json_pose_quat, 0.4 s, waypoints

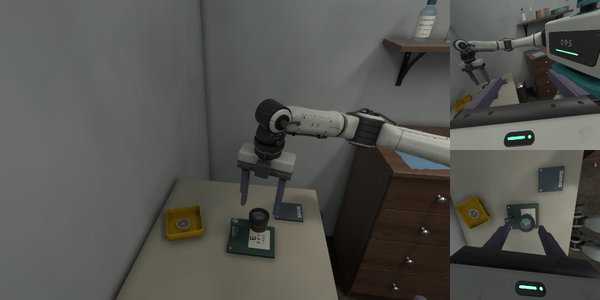R 564 -318 965, 6 -3 -100, -95 30 -7, 76. L 337 58 1119, -31 -93 -22, -94 33 -8, 128. Camera 615 218 1448, 6 -86 -51, -100 -6 -2
{"right": {"position": [0.564, -0.318, 0.965], "rotation": [0.016, -0.591, 0.806, -0.030], "gripper": 0.076}, "left": {"position": [0.337, 0.058, 1.119], "rotation": [0.489, 0.431, -0.653, 0.386], "gripper": 0.128}}

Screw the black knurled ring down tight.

{"right": {"position": [0.559, -0.318, 1.012], "rotation": [0.078, -0.647, 0.747, -0.131], "gripper": 0.101}}
